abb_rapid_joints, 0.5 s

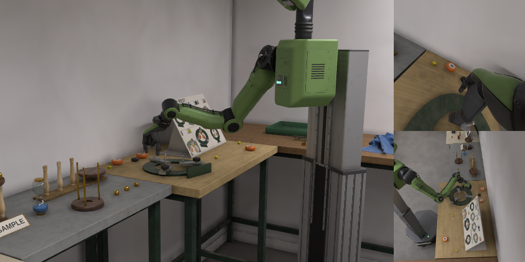R joints 14 33 95 -92 61, 502 -442 77, -1 0 -100, 43 -90 -1, 36, tips 15 11 125, 15 80 126, 6 43 74, -10 40 66. Torso joints 816. Base. Camera 1032 1471 537, -35 -92 -18, -93 36 1
MoveAbsJ [13.8,32.6,95.1,-91.8,61.1], vmax, fine, tool0;
g_MoveTo 36.3;
Set_thumb [15.0,10.6,124.8];
Set_index [15.3,80.5,125.6];
Set_middle [6.5,43.5,74.4];
Set_ring [-10.0,40.2,65.7];
Set_torso [815.7];
Set_base [0.0,0.0,0.0];

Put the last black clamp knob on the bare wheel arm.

MoveAbsJ [27.2,37.8,67.6,-82.9,64.9], vmax, fine, tool0;
g_MoveTo 26.9;
Set_thumb [14.9,19.9,123.8];
Set_index [15.3,70.9,124.6];
Set_middle [6.5,43.5,72.4];
Set_ring [-10.0,40.2,64.8];
